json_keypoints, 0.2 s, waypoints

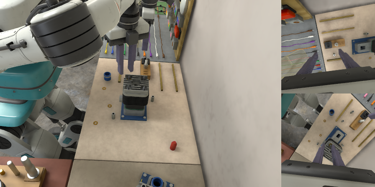R 391 -41 184, 0 0 -100, 87 50 0, 27. L 460 220 139, 0 0 -100, 0 -100 0, 86. Base. Camera 417 -621 644, 4 71 -70, 100 2 8
{"right": {"points": [390.3, -40.9, 303.5, 370.2, -52.5, 183.4, 411.0, -29.0, 183.6]}, "left": {"points": [460.2, 219.6, 258.8, 460.4, 167.2, 138.6, 460.4, 272.9, 139.0]}, "base": [0.0, 0.0, 0.000]}

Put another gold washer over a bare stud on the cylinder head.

{"right": {"points": [373.7, -45.0, 306.4, 357.9, -62.6, 186.4, 389.9, -28.0, 186.4]}, "left": {"points": [459.8, 219.1, 259.0, 460.0, 166.7, 138.8, 460.0, 272.4, 139.2]}}
